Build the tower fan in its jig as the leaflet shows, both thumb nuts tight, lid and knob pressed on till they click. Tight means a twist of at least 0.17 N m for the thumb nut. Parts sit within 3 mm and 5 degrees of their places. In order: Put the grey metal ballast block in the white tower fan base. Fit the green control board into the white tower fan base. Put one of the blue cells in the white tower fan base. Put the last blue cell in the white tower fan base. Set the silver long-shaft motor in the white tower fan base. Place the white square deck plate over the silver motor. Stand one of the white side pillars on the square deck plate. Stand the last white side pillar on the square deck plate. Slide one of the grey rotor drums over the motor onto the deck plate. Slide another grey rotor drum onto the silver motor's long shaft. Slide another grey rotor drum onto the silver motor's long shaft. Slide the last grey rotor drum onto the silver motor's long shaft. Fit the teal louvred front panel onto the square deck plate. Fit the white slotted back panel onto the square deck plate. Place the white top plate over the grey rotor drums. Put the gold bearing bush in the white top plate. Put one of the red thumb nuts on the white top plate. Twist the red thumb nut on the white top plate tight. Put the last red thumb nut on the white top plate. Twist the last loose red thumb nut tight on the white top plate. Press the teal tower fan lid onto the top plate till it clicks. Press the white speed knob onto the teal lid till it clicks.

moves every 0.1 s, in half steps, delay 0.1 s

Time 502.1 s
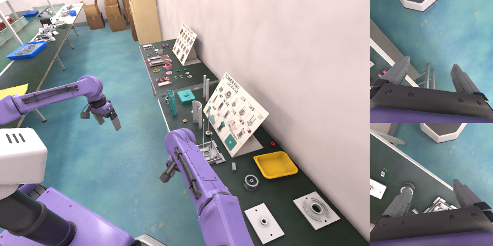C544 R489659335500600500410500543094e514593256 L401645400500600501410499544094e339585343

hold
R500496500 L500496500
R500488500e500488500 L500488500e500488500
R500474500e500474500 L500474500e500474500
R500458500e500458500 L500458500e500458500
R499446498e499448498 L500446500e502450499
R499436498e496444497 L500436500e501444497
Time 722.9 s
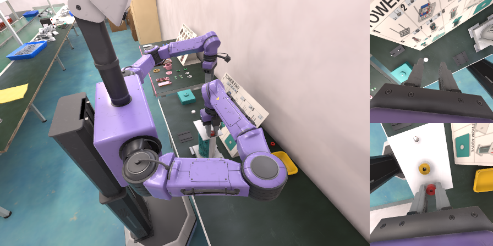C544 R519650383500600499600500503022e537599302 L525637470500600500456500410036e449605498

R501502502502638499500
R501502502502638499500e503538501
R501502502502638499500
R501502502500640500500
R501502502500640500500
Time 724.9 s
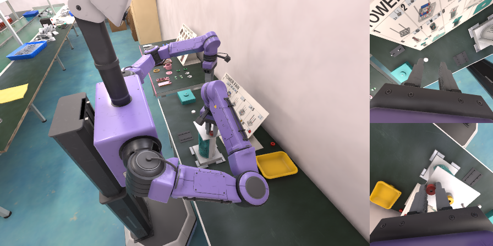C544 R519650384500600500414500551022e535627308 L525637470500600500456500410036e449605498

hold
hold
R500502500500498500514
R500502500500498500509
hold
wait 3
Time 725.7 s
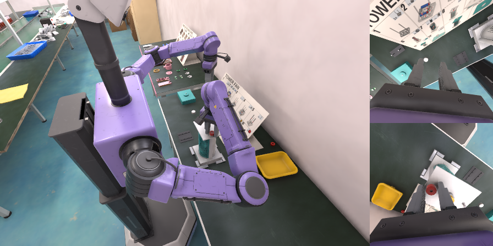C544 R519650384500600500415500552031e535627308 L525637470500600500456500410036e449605497

R499500498500476500500
R499500498500434500500
R500500500500392500500
R500498500500370500500
R500498500500362500500
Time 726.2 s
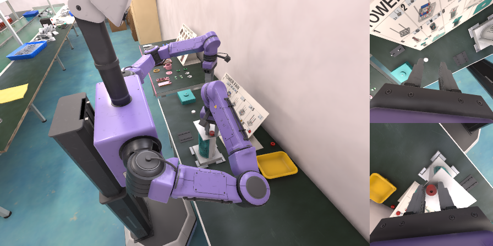C544 R519650384500600500401500516031e536624307 L525637470500600500456500410036e449605497

R500498500500362500500
R498500501500362500500
R500500500500362500500e503468494
R500500500500362500500
R500500500500362500500
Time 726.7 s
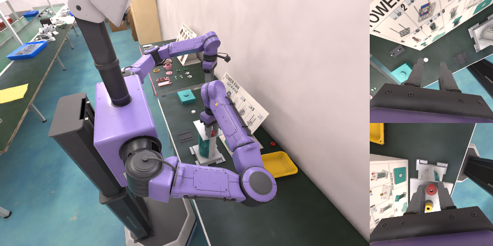C544 R519650384500600500433500426031e537616304 L525637470500600500456500410036e449605497

R499500498500362500500
R499500498500362500500
R500498500500362500500
R500498500500362500500
R500498500500362500500
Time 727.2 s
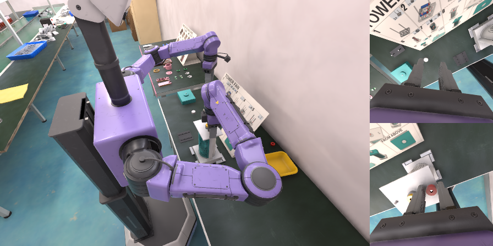C544 R519650384500600500527500404031e538608303 L525637470500600500456500410036e449605497

R500500500498360501500e500472496
R500500500498360501500
R500500500500362500500
R500500500500362500500
R500500500501362502500
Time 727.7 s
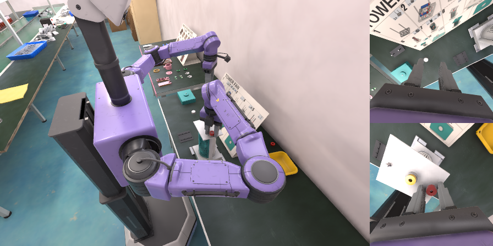C544 R519650384500600500596500471031e537601302 L525637470500600500456500410036e449605498

R499498498500362500500
R500498500500362500500
R500498500500362500500e496476497
R500500500500360500500
R500500500498360501500
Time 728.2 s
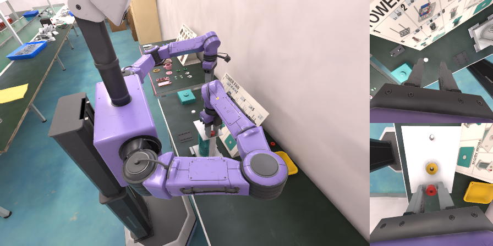C544 R519650384500600500576500565031e537595301 L525637470500600500456500410036e449605498

R500500500500360500500
R500500500500362500500
R500500500500362500500e496482497
R500500500498362501500
R500500500498362501500
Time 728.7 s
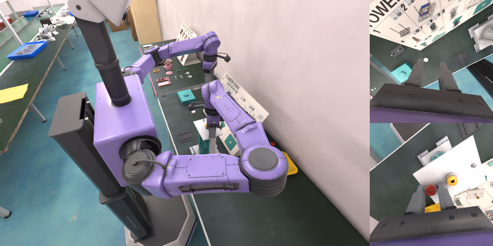C544 R519650384500600500486500599031e536590301 L525637470500600500456500410036e449605497

R500500500500386500500
R500498500500428500500
R499500498500468500500
hold
hold
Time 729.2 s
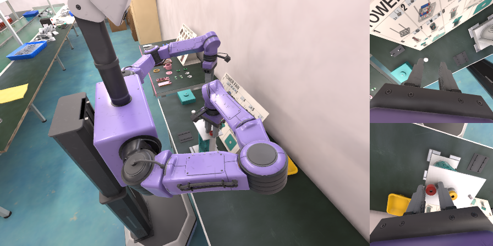C544 R519650384500600500431500573031e535587301 L525637470500600500456500410036e449605498

hold
R500498500500500500469
hold
hold
hold
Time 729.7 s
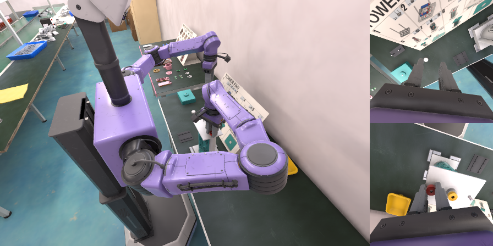C544 R519650383500600500431500573021e535587301 L525637470500600500456500410036e449605498

R500498500500524500500
R500500500500568500500
R500500500500608500500e504520500
R500500500500630500500
R500500500500636500500
R500500500500638500500
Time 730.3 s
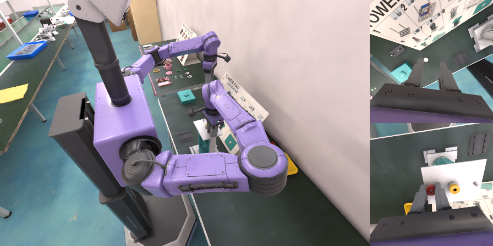C544 R519650383500600500483500599021e536591301 L525637470500600500456500410036e449605497

R500500500500640500500e505526502
R500500500500640500500
R500500500500640500500
R500500500500638500500
R500500500500638500500e504530500
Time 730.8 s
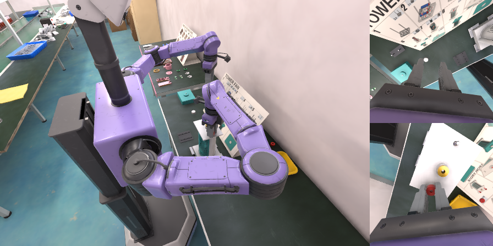C544 R519650383500600500574500567021e537596301 L525637470500600500456500410036e449605498

R500500500500638500500
R500500500500638500500
R500500500500638500500
R500500500500640500500
R500500500500640500500e502534508
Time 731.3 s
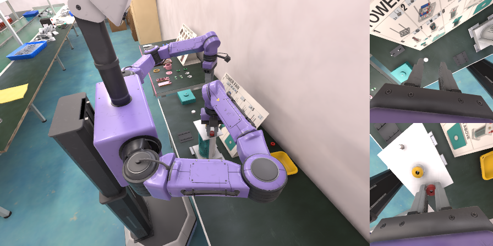C544 R519650383500600500597500474021e537602302 L525637470500600500456500410036e449605498

R500500500500640500500
R500500500500638500500
R500500500500638500500
R500500500500638500500
R500500500500638500500e499540507
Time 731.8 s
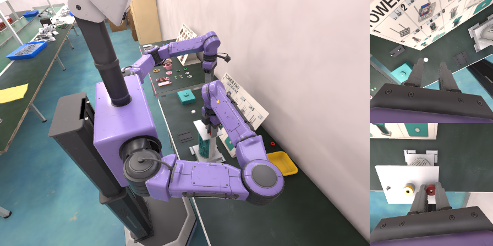C544 R519650383500600500530500405021e538609303 L525637470500600500456500410036e449605498

R500500500500638500500
R500500500500638500500
R500500500500640500500
R500500500500640500500
R500500500500640500500
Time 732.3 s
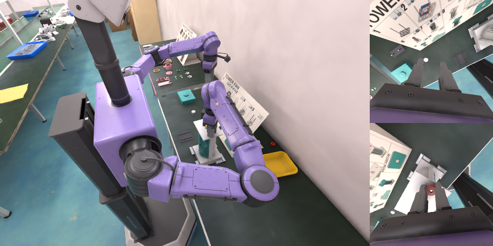C544 R519650383500600500436500423021e537617304 L525637470500600500456500410036e449605497

R500500500500638500500
R500500500500638500500
R500500500500638500500
R500500500500638500500
R500500500500614500500
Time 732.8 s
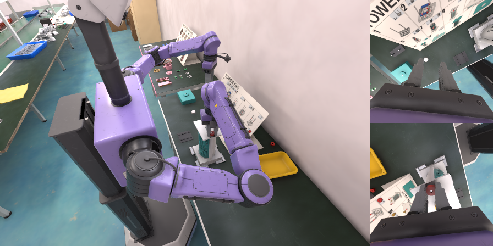C544 R519650383500600499400500503021e536623306 L525637470500600500456500410036e449605497

R500500500502572499500
hold
hold
hold
hold
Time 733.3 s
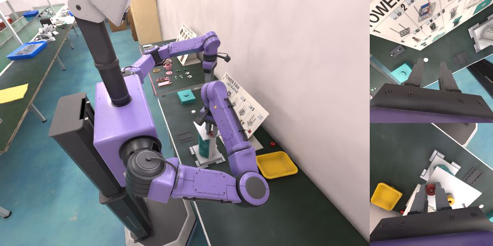C544 R519650383500600499415500552021e535627308 L525637470500600500456500410036e449605497

R500500500500500500514
R500500500500500500511
hold
hold
R498500501502476499500
R500500500500432500500
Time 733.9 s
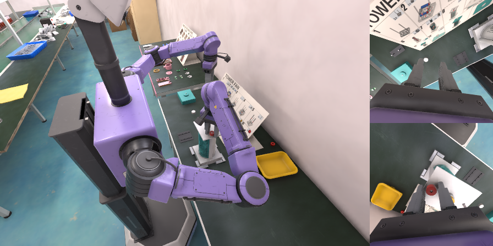C544 R519650383500600499415500552032e535627308 L525637470500600500456500410036e449605497

R500500500500392500500
R500500500500370500500
R500498500500364500500e506468490
R500498500500362500500
R500498500500360500500
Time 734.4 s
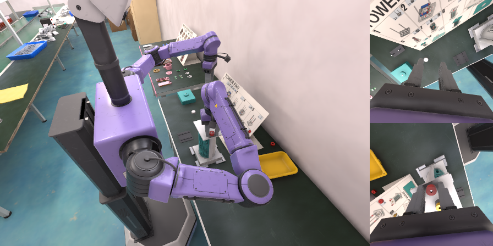C544 R519650384500600500403500476032e537620306 L525637470500600500456500410036e449605497

R500500500500360500500
R500500500500362500500
R500500500500362500500
R500498500500362500500
R499498498500360500500
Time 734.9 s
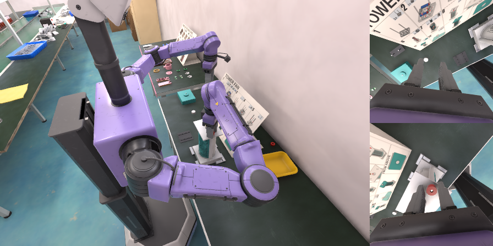C544 R519650384500600500468500405032e538612304 L525637470500600500456500410036e449605498

R499498498500360500500
R499500498500362500500e499468494
R500500500500362500500
R500500500500362500500
R500498500500360500500
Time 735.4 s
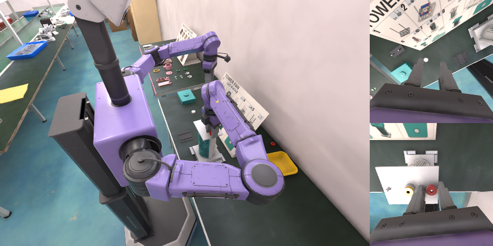C544 R519650383500600500563500422032e538604302 L525637470500600500456500410036e449605498

R500498500498360501500
R500498500498360501500e498474501
R500500500500362500500
R500500500501362502500
R500500500500362500500
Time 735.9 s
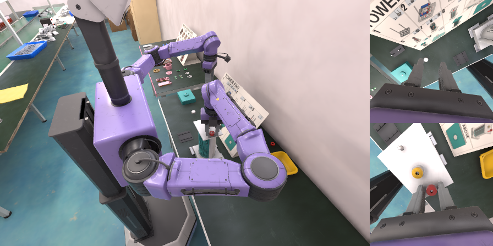C544 R519650384500600499600500502032e537599302 L525637470500600500456500410036e449605498

R500498500500360500500
R500498500500360500500
R500498500500360500500e495476496
R500500500500362500500
R500500500500362500500
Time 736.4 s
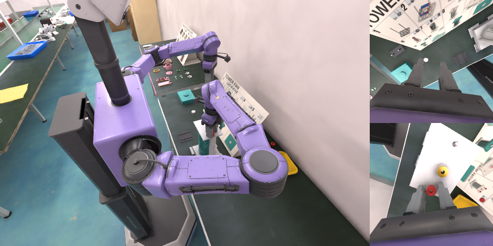C544 R519650384500600500552500586032e536593301 L525637470500600500456500410036e449605498

R500500500498362501500
R500498500498384501500
R500498500500428500500
R500500500500468500500
R499500498
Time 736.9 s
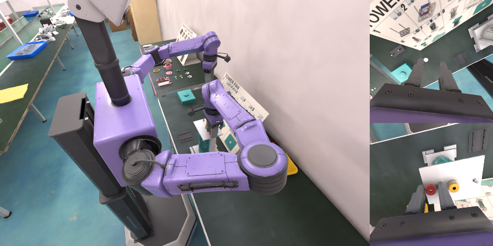C544 R519650384500600500465500594032e535588301 L525637470500600500456500410036e449605498

hold
hold
R500500500500500500469
hold
hold
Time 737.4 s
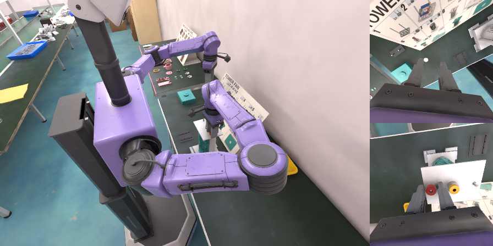C544 R519650384500600500463500593022e535588301 L525637470500600500456500410036e449605498

hold
R500500500500508500500e502508499
R500500500500544500500e504514498
R500500500500586500500
R500500500500618500500
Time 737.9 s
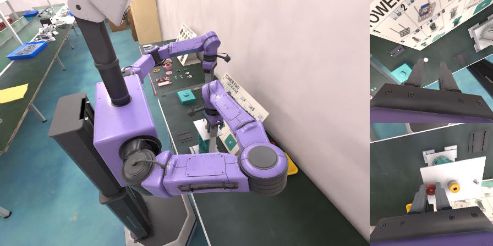C544 R519650383500600500482500598021e536590301 L525637470500600500456500410036e449605498

R500500500500630500500
R500500500500634500500
R500500500500636500500e505528502
R500500500500636500500
R500500500500636500500
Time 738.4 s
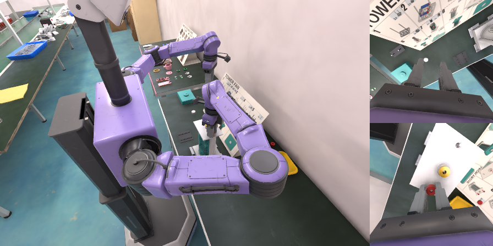C544 R519650383500600500570500571021e537595301 L525637470500600500456500410036e449605498

R500500500500634500500
R500500500500634500500
R500500500500634500500e504532503
R500500500500636500500
R500500500500636500500
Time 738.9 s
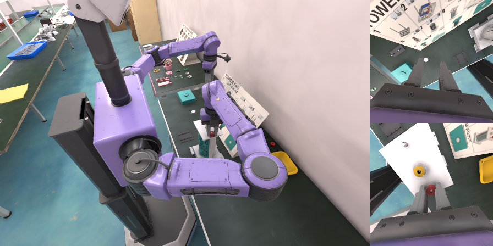C544 R519650383500600500598500482021e537600302 L525637470500600500456500410036e449605498

R500500500500628500500
R500500500500592500500
hold
hold
hold
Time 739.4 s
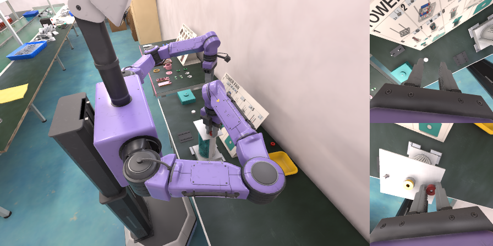C544 R519650383500600500571500430021e538604302 L525637470500600500456500410036e449605497

hold
R500500500500522500500
R500500500500542500500
R500500500500560500500
R500500500500564500500
R500500500500564500500
